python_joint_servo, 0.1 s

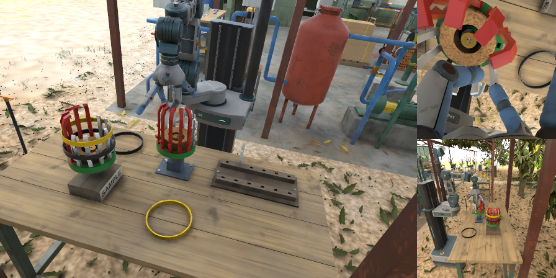R joints 34 -44 -15 121 0 74 125, 444 -52 274, 0 0 -100, -43 -90 0, 16, tips 0 -17 157, 124 0 138, 0 18 158, -124 0 138. Torso joints 565. Base. Camera 1211 314 714, -80 -21 -56, -32 94 10
arm.servo_j([0.600, -0.764, -0.267, 2.116, -0.001, 1.293, 2.180])
arm.gripper.move(0.016)
arm.move_thumb(0.000, -0.017, 0.157)
arm.move_index(0.124, 0.000, 0.138)
arm.move_middle(0.000, 0.018, 0.158)
arm.move_ring(-0.124, 0.000, 0.138)
torso.move(0.565)
base.move(0.000, 0.000, 0.000)

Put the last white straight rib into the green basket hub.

arm.move_thumb(0.000, -0.017, 0.158)
arm.move_middle(0.000, 0.017, 0.157)
